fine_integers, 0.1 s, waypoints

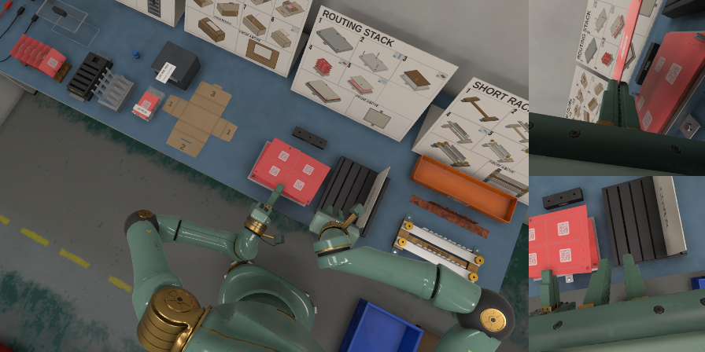R 458 24 199, 52 6 -85, 7 -100 -3, 17. L 462 188 97, 100 -6 2, 1 -11 -99, 1. Base. Camera 290 151 1101, 18 9 -98, 49 -87 0
45794,2380,19865,-29793,-869,-8411,1739,46221,18763,9687,-12499,11890,-13380,77,0,0,0

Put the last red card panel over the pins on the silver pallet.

45684,2466,17706,-29837,-758,-8561,1739,46418,19236,8022,-12845,12199,-11997,0,-28,44,2
